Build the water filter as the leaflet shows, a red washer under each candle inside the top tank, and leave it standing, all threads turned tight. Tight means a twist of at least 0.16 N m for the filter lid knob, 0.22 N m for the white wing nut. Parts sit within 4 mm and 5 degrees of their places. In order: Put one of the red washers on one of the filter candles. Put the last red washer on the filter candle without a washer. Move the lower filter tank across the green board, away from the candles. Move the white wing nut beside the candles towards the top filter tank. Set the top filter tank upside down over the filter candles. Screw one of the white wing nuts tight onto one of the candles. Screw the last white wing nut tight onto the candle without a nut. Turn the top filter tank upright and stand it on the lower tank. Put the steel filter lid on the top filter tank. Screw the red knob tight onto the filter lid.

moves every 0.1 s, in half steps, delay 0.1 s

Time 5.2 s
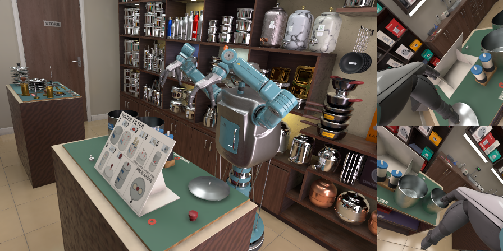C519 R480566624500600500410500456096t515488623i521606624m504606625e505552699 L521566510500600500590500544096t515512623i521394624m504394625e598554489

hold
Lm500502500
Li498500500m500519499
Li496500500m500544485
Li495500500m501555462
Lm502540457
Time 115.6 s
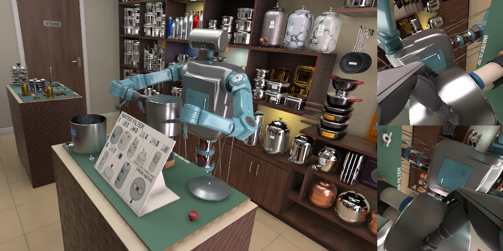C519 R464594552567540437568502574074t515487622i515608623m507544574e428570631 L492594526430538560434497425075t515514622i515392623m506456574e569588506

R519596490m500500501 L486598513
R519596490 L488596514
R519594490m500499500 L488594514
R519592490 L486592513t493472505
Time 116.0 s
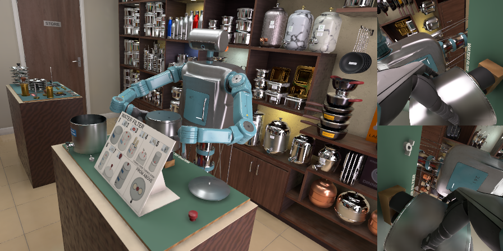C519 R464614552567540437568502574074t515487622i515608623m507544574e432579629 L492615526429537560434498425074t515514622i515392623m507456574e570594510

R519574490 L486574513t493473505
R519544490m499500500 L486546513
R517520489 L486522513
R517510489 L486512513
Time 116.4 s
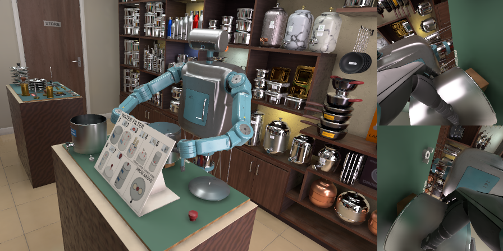C519 R464628552567540437568502574073t515487622i515608623m506543574e437585626 L492628526430537560434498425074t515513622i515392623m507456574e568598513

R517506489 L486508513t493474505
R517508489 L485508515t493474504
R519508490i499496500 L485508515i500515504
R519508490m501500500 L486508513t494474504
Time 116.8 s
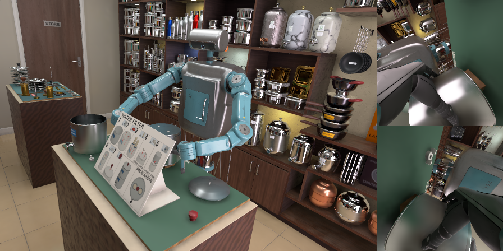C519 R464630552567540437568502574073t514487622i514608622m506543574e438586625 L492630526429538560434498425075t514514622i514392622m507456574e567599514

R519506490t495507501 L484506512t495474504i501515504
Rt496507501i500496501 L484504514
Ri500496501 Lt496474504
hold
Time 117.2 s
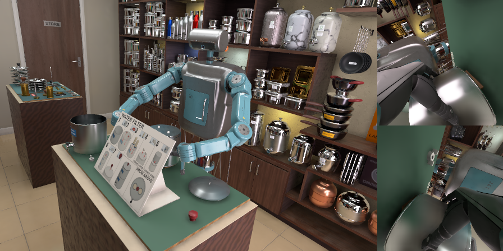C519 R464632552567540437568502573073t514487622i515608623m507543574e438587624 L492632526430538560434498425075t514514622i515392623m507456574e567599514

L486498513
Rt496507501 Lt496473505
Rm499500500 Lm499500500
Lt496473505
Rt496507501
R517498489
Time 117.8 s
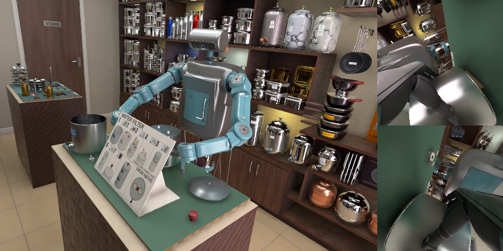C519 R464632552567540437568502573073t515487622i515608623m506543574e438587624 L492632526430538560434498425074t515513623i516392623m506456574e567599514

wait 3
Rt496507501m501501500
Lt496473505
hold
Rt497506501m500500501
Lt496474505
hold
hold
Li499515504
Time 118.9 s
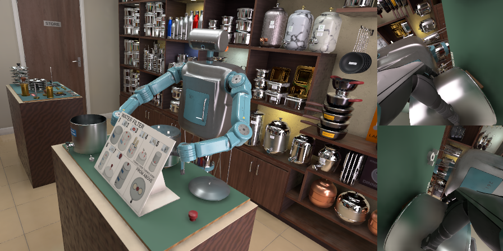C519 R464632552567540437568502574074t515487622i515608623m506544574e439587624 L492632526430538560434498425074t515513623i516392623m506456574e567599514

hold
R517502489m500499501 L486502513
R517506489 L486508513t495474504i499515504
R519510490t496507501 L486512513i499515504
R517512489 L486512513i499515504
R517508489 L486508513
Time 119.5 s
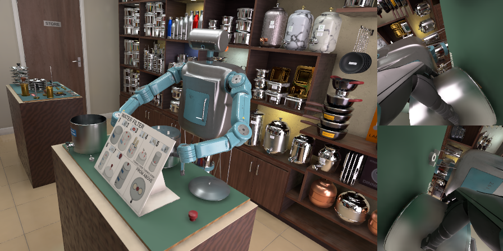C519 R464633552567540437568502574073t516487622i515608623m506543575e439587623 L492633526430538560434498425074t515513623i515392623m506456574e567600514

Li500515504
Rm499501500
Ri501497501 Lt497473505i501515504
Lt498473505i501515504
hold
Li501515504
